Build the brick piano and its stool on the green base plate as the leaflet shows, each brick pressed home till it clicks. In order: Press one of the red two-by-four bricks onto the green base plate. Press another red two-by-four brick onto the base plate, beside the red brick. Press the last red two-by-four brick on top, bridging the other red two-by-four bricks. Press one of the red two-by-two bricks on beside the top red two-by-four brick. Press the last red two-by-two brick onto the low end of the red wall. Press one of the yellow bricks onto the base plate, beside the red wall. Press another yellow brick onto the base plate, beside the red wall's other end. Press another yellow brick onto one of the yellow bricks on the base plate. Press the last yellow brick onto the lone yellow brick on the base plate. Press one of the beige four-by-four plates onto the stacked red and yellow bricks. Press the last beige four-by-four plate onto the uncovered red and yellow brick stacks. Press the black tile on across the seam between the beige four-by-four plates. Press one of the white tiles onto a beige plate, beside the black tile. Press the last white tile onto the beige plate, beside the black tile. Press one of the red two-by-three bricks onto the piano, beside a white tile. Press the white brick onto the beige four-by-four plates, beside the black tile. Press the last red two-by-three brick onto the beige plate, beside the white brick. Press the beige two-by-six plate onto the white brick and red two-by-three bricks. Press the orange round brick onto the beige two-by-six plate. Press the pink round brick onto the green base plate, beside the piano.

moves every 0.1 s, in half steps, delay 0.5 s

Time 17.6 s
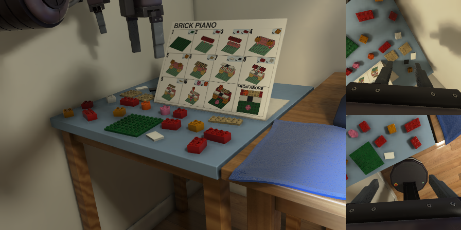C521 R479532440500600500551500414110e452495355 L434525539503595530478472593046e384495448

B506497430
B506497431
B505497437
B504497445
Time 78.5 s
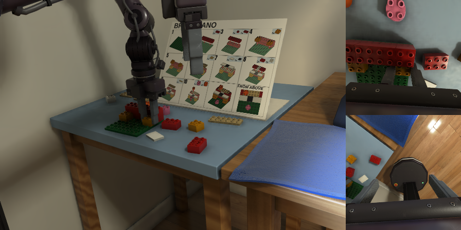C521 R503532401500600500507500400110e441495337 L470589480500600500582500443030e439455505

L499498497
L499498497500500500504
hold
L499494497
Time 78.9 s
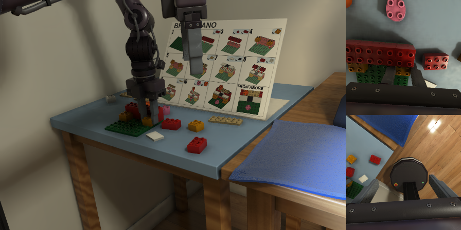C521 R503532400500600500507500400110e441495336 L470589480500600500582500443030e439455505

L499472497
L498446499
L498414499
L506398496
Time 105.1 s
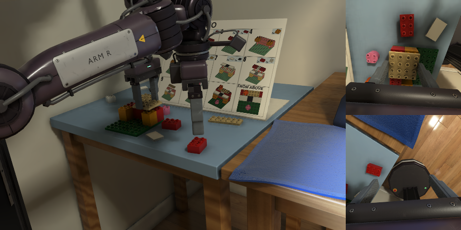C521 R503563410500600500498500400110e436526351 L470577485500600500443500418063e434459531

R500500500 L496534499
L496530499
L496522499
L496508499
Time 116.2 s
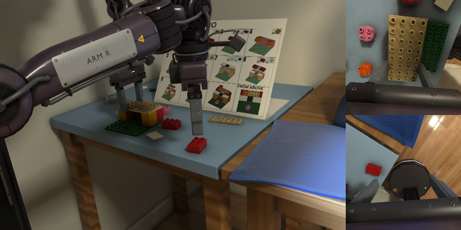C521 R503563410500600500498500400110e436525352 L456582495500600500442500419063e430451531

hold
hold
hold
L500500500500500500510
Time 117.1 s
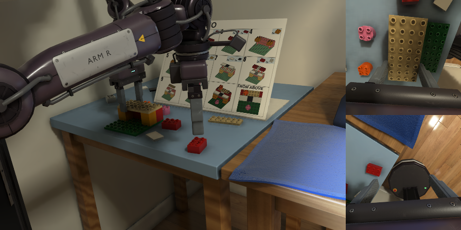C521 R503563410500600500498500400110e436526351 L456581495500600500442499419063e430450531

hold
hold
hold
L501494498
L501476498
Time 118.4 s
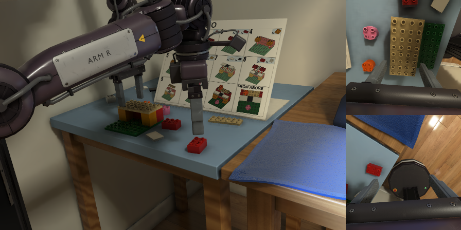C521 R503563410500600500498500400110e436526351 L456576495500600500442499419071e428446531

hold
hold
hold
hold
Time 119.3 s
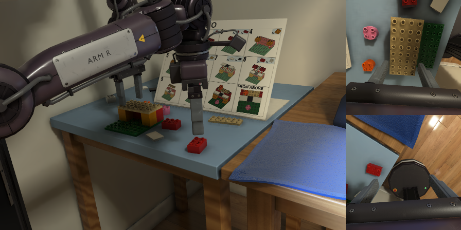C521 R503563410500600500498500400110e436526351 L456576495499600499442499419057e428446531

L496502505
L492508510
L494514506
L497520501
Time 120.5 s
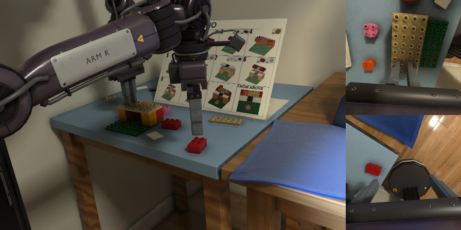C521 R503563409500600500498500400110e436525352 L456578497500600500442500419014e428446531

hold
hold
L497496497
hold
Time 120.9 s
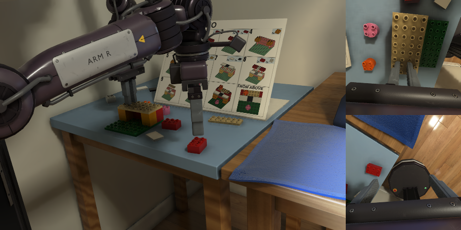C521 R503564410500600500498500400110e436526352 L456578497499600500442500419014e428447531

L497496501
L494486511500498500500
L487478527501494498533
L473488561501486498500
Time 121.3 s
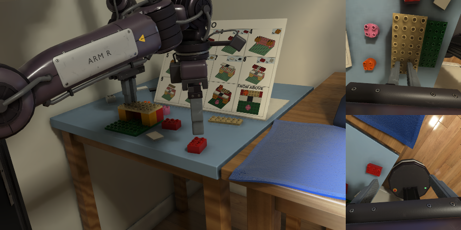C521 R503563410500600500498500400110e436526351 L456577496499600500442500419014e428446531

L458502594500480500500e477462492
L460510613500472500500
L468512620500464500500
L480514622500456500500
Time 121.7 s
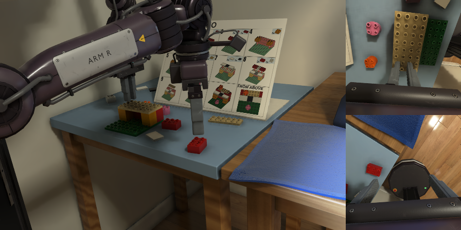C521 R503563410500600500498500400110e436526351 L455575498499600500443500418014e427444531

L497514623501452498500
L515514621500452500500
L533514616502452501500
L549514611502458501500
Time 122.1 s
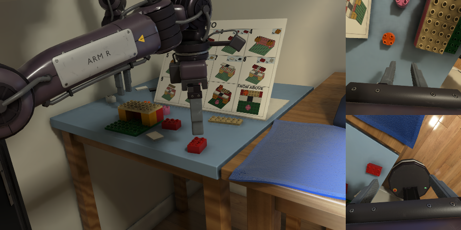C521 R503563410500600500498500400110e436526351 L447576519500600500458500409040e423436529

L558514604502464501500
L559510589503472499500
L552508572503482499500
L536504550500488500500
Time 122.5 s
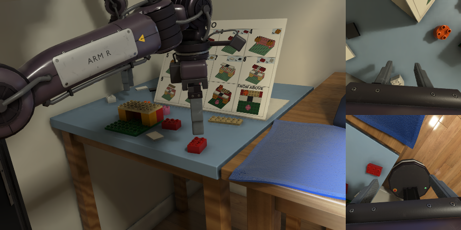C521 R503563410500600500498500400110e436526351 L449579547500600499493499400047e424438530

L523502531500492500500
L512498515
L501498503
hold
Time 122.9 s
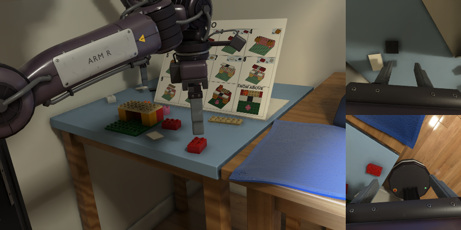C521 R503563410500600500498500400110e436526351 L461582568500600500518500402047e429451531

L496498499
hold
hold
L498510499
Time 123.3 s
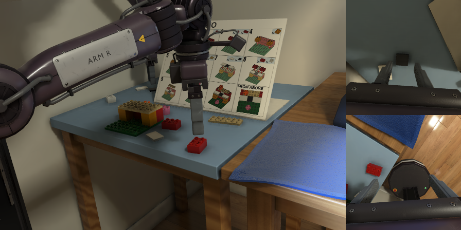C521 R503563410500600500498500400110e436526351 L466583574500600499523499403047e434459531

L497524501502498501500
L497530501500496500500
L499526502
L499520497
L499512497503500499460
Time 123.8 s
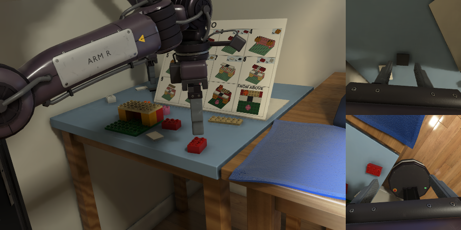C521 R503563410500600500498500400110e436526351 L466583575500600500523500403047e434459531

L498504499503500499460
L497500497500500500460
L497498497
hold
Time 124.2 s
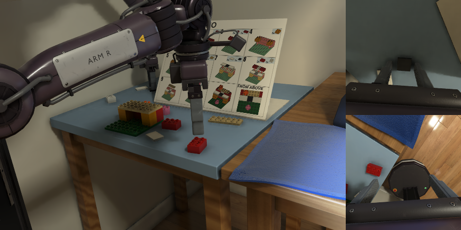C521 R503563410500600500498500400110e436526351 L466590575500600499525499403047e436465530

L499496497500500500463
hold
hold
L497494495
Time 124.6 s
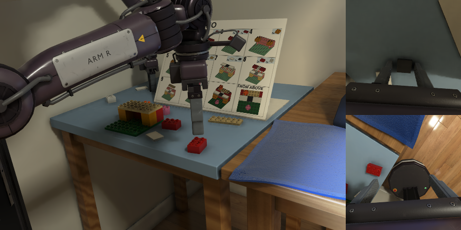C521 R503563410500600500498500400110e436526351 L466591575500600500525500403045e437466529

L493478489
L486462479
L466458449
L450462416
L442470396
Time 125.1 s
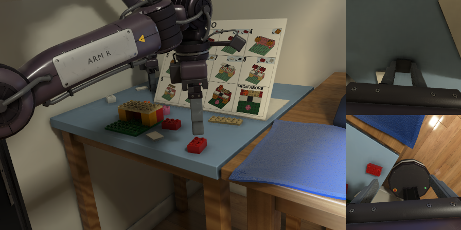C521 R503563410500600500498500400110e436526351 L466591575500600500525500403031e437466529

L445478387e470440496
L453482381e470454494
L466482381498504499500e481462494
L477482379498518499500e489472494
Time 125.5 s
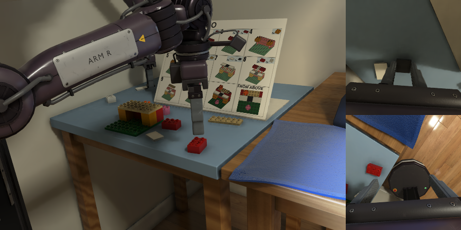C521 R503563410500600500498500400110e436526351 L463585570500600500525500403031e432456531

L489482376500536500500
L504482375500556500500
L514482376499570502500
L527482380499572502500
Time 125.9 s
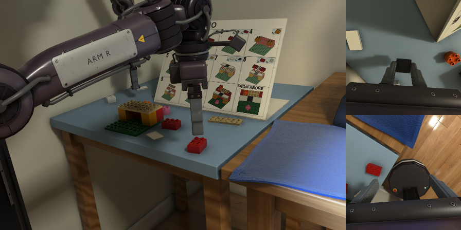C521 R503563410500600500498500400110e436526351 L451580546500600501525501403031e424441530

L536484385498568499500
L535488400498554499500
L532494418500538500500
L523504442500522500500
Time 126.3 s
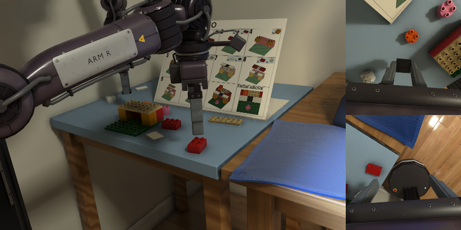C521 R503563410500600500498500400110e436526351 L449576520500600501499501400031e423436529

L514510465500512500500
L503508484
L500502494
hold
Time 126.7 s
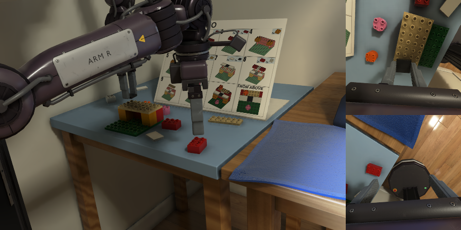C521 R503563410500600500498500400110e436526351 L456573496500600500451500413031e427442531

hold
L498502499
L500508500
L500510500
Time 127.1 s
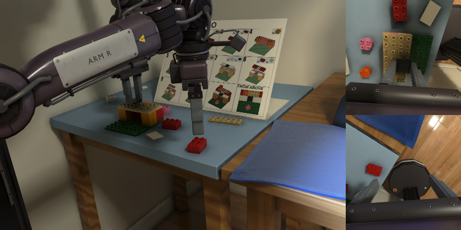C521 R503563410500600500498500400110e436526351 L460574487500600500441500419031e430451531

L500510500500502500500
L498508499
L499508497
L499508497
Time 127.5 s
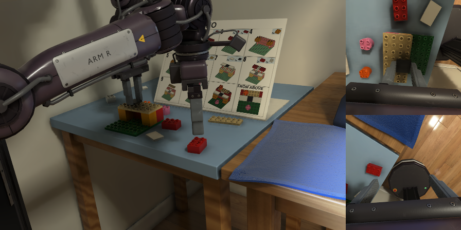C521 R503563410500600500498500400110e436526351 L460575487500600500442500419031e430451531

L499508497
hold
hold
L498504499
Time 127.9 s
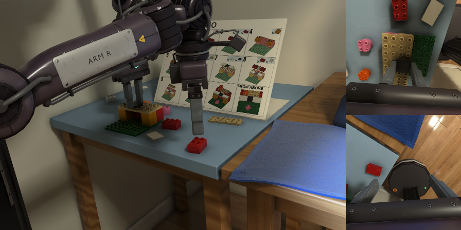C521 R503563410500600500498500400110e436526351 L460577487500600500441500419031e431453531

L498500499
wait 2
L499498497
L499496497500500500510
L499496497500500500508
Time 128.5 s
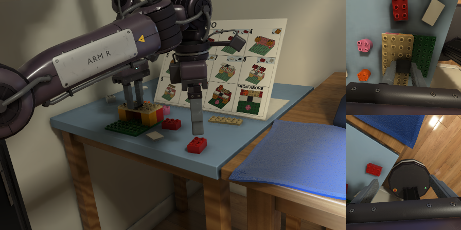C521 R503563410500600500498500400110e436526352 L460578487500600500441500419031e431454531

hold
hold
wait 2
L498498499
L498492499
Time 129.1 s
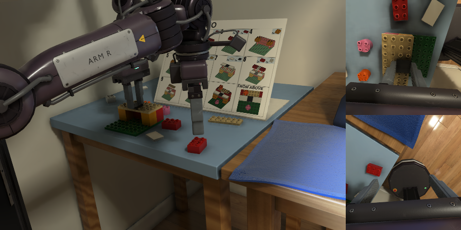C521 R503563410500600500498500400110e436526351 L460578487500600500441500419031e431453531

L496486499
L499488497
hold
hold
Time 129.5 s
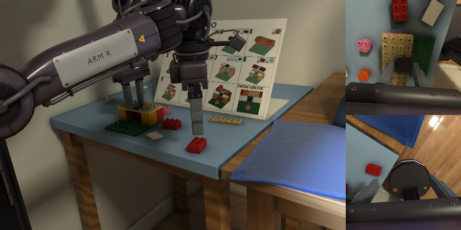C521 R503563410500600500498500400110e436526351 L460577487500600500441500419039e431453531

L498500499500500500475
hold
L496498499
hold
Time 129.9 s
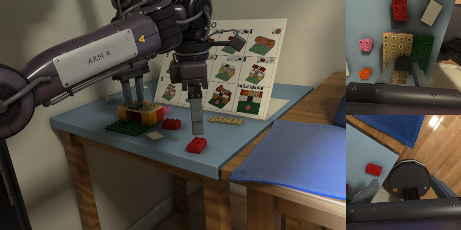C521 R503563410500600500498500400110e436526351 L460576487500600500441500419039e431452531

hold
hold
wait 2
L499500497
L499504497
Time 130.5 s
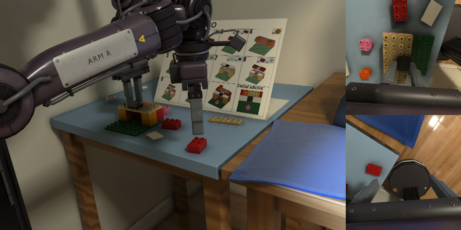C521 R503563410500600500498500400110e436526351 L460576487500600500441500419020e430452531

L498508499
L498512499
L498514499
L498518499
L498520499
L498522499
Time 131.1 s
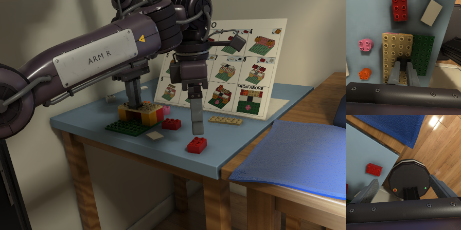C521 R503563410500600500498500400110e436526351 L460576487500600500441500419014e431452531

L498520499
L498514499
L498506499
L498498499
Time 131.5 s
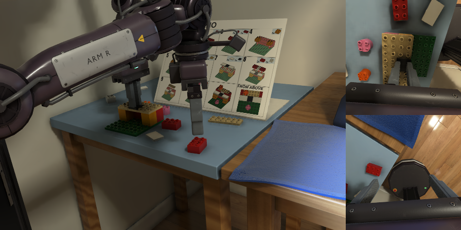C521 R503563409500600500498500400110e436526351 L460577487500600500441500419013e431453531

L498492499
L499490497
hold
hold
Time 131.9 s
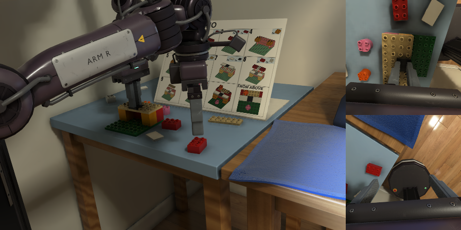C521 R503564410500600500498500400110e436526352 L460577487500600500441500419013e431453531

hold
L496486511500498500500
L492476529500494500533
L487482563500486500500
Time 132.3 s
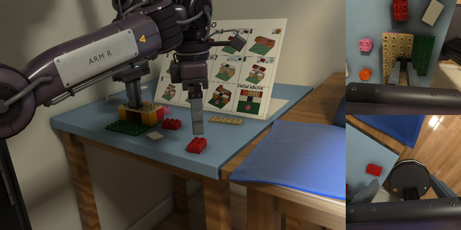C521 R503563410500600500498500400110e436526351 L461576487500600500441500419014e431452531

L483496596500480500500
L480506616500472500500e477456494
L479508621500466500500e483470494
L480508622501460498500e487480496
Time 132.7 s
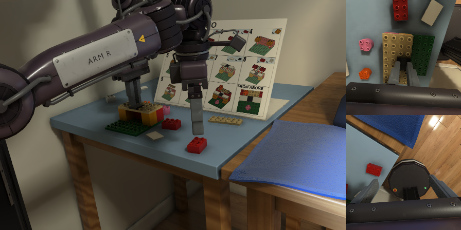C521 R503563410500600500498500400110e436526351 L460575488500600500441500419014e430451531

L480508622500454500500
L482508623500450500500
L480508622502450501500
L483510621503452499500
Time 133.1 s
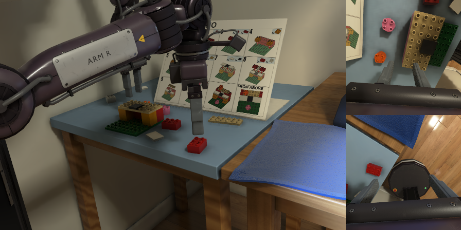C521 R503563410500600500498500400110e436526351 L457574507499600500454499411046e425440530

L485510621503454499500
L492512620500460500500
L495514616500468500500
L504516602502476501500
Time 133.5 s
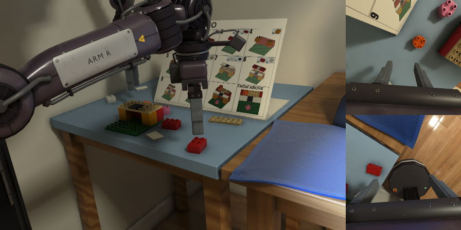C521 R503563410500600500498500400110e436526351 L453576535500600499487499401047e424437530

L512516584502482501500
L514512559503488499500
L508508539503492499500
L503502518
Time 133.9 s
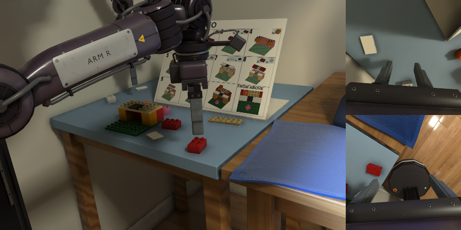C521 R503563410500600500498500400110e436526351 L451579562500600499521499402047e426443531

hold
hold
hold
L498510499
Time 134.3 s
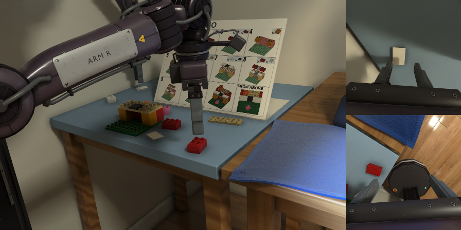C521 R503563410500600500498500400110e436526351 L453583581500600499535499406047e431456531

L499524497
L497530497
L497526497
L497518497
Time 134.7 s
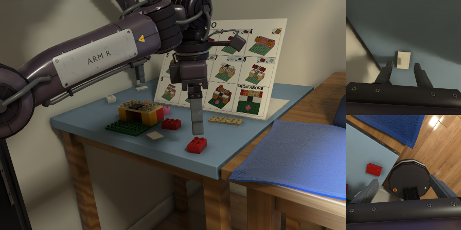C521 R503563410500600500498500400110e436526351 L453583583500600500537500407047e432459531

L496510499502500501460
L499504497500500500460
L499500497500500500460
hold
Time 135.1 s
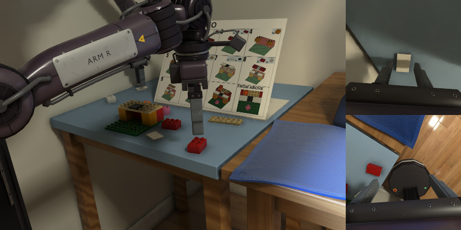C521 R503563410500600500498500400110e436526351 L453588583500600500537500407047e434464530

L499498497500500500460
L499496497501500498469
L497494495
L494484485500504500500
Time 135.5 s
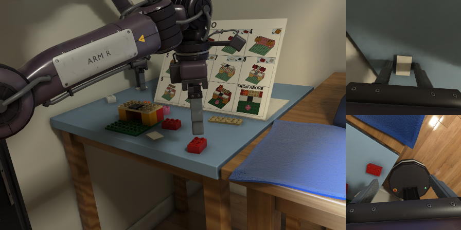C521 R503563410500600500498500400110e436526351 L453591583500600500537500407047e435466530

L489470471500508500500
L480460441500520500500
L472458413500532500500
L466458398500540500500
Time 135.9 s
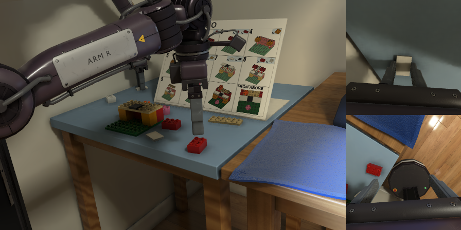C521 R503563410500600500498500400110e436526351 L453591583500600500537500407031e435466530

L467458396498544499500e470428494
L472464406498538499500
L477472423498526499500
L480480445497516501500
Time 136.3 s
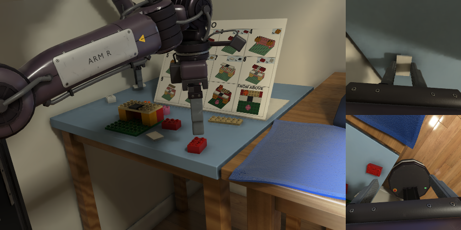C521 R503563410500600500498500400110e436526351 L451586577500600500529500404031e431455531

L489486465499510502500
L496492482500504500500
hold
hold
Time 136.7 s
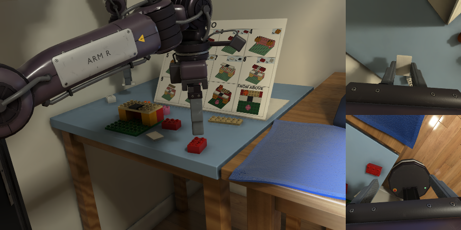C521 R503563410500600500498500400110e436526351 L445577556501600501499501400031e424438530

hold
R497496497 L499494497
R499486497e504486501 L499484497e497490501
R499470497e504470501 L499470497e499476502
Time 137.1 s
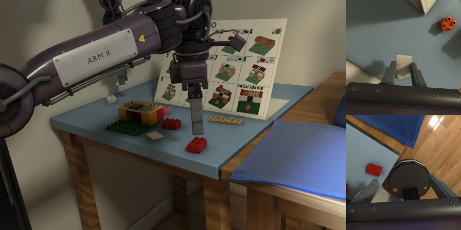C521 R503563410500600500498500400110e436526351 L443574547500600500491500400031e423433529

R498458499e503460503 L498458499e502464501
R496448499e503458503 L496448499e498454499
R499448497e503458503 L499448497e498454499
R499452497e505458504 L499454497e500458500
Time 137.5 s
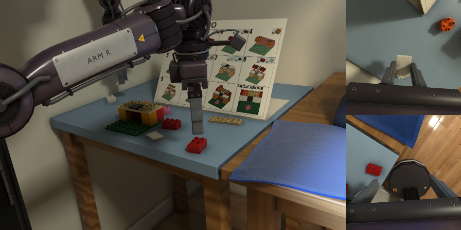C521 R503563410500600500498500400110e436526351 L443573547500600500491500400031e423433529

R499458497e503458503 L499458497e502462501
R498460499e503458503 L499458497e502464501
R498462499e502460501 L499460497e502466501
R496460499e504460501 L497460497e502464501
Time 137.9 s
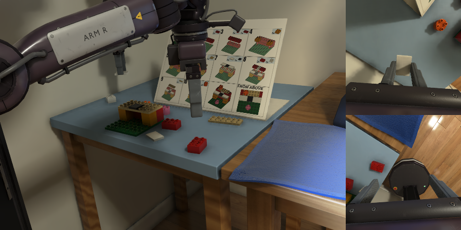C521 R503553410500600500498500400110e436518351 L442564548500600500491500400031e422424528

R497460497e502460501 L496460499e502464501
R499460497e501460503 L498460499e502464501
R499464497e501460503 L499462497e501468503
R499472497e502460501 L499472497e505474504
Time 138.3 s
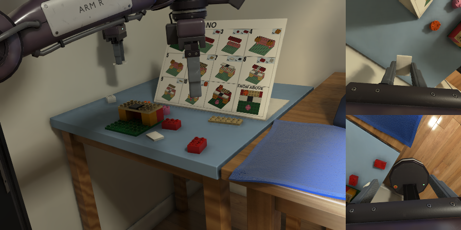C521 R503544410500600500498500400110e436509352 L443555547500600500491500400031e422415528

R499486497e502474501 L499486497
hold
hold
hold
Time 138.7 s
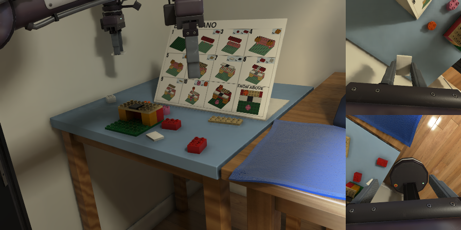C521 R503535410500600500498500400110e436500352 L442546547500600500491500400031e422406528

hold
B502498498
B509489492
L499496497 B518477483
